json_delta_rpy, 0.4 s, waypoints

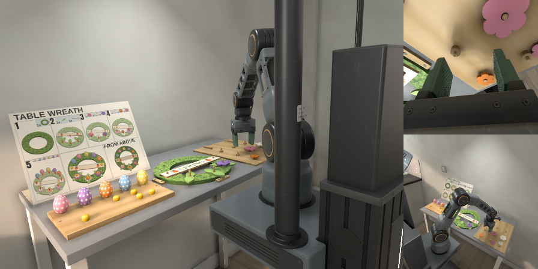R 436 -213 57, 0 0 -100, -40 -91 0, 62. Base. Camera -385 625 347, 78 -58 -21, -61 -79 -6

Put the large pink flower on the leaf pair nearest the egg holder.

{"arm": {"position": {"x": 19.5, "y": -62.2, "z": -3.0}, "rotation": {"roll": -0.4, "pitch": -0.1, "yaw": 0.0}}}
